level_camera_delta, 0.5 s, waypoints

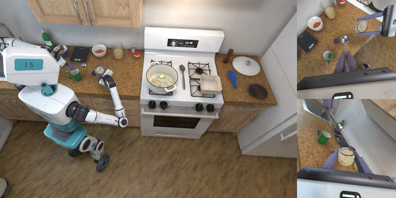R -389 1074 1008, -53 28 80, 58 -57 58, 65. L -568 1005 961, 32 89 33, 71 0 -70, 13. Base. Camera 2216, 2 83 56, 100 -2 0

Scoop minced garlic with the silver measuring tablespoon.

R423490557528500473490 L484471500491501509487 B500500500
